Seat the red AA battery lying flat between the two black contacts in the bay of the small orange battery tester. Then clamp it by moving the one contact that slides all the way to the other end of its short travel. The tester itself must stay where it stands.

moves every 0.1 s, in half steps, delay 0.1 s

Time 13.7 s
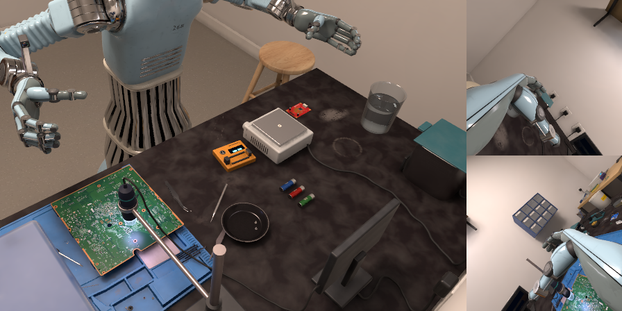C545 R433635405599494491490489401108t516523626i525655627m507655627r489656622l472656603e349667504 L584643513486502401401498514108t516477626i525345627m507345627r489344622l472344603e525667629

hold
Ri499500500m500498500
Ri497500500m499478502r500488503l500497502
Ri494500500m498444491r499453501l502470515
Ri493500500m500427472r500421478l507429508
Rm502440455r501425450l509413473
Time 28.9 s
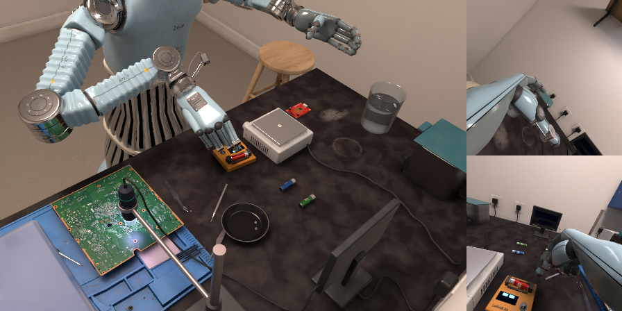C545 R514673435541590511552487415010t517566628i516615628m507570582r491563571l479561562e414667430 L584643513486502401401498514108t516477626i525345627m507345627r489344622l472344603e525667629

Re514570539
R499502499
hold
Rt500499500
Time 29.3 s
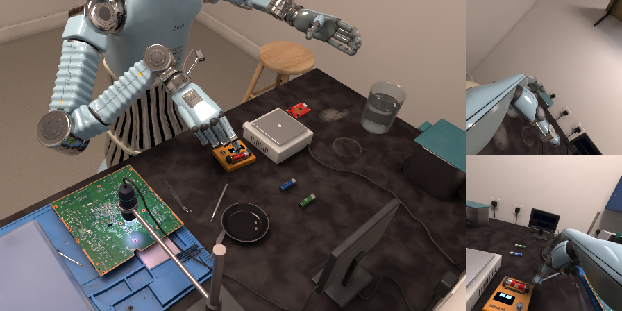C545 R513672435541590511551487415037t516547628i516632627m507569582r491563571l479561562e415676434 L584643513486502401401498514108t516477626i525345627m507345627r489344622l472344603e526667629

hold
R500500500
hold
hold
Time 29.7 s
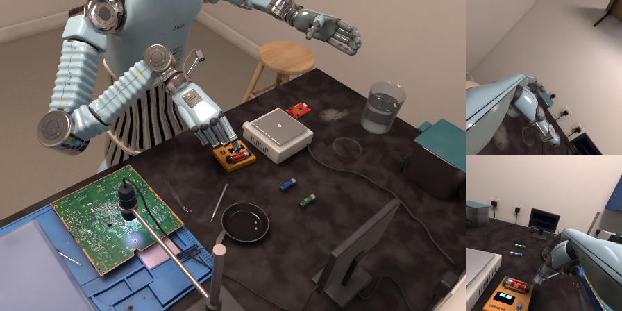C545 R513673435541590511551487415038t516546628i516632627m507569582r491563571l479561562e415676434 L584643513486502401401498514108t516477626i525345627m507345627r489344622l472344603e525667629

hold
hold
hold
hold
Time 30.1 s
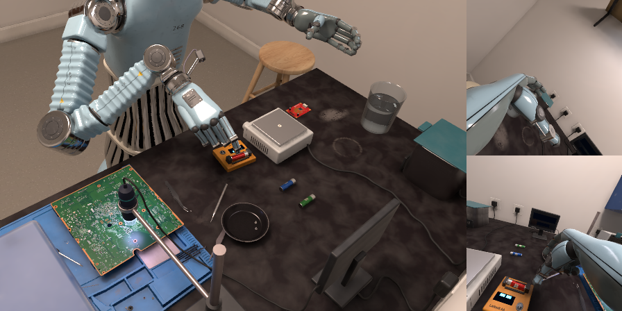C545 R513673435541590511551487415038t516546628i516632627m507569582r491563571l479561562e415676434 L584643513486502401401498514108t516477626i525345627m507345627r489344622l472344603e525667629

done
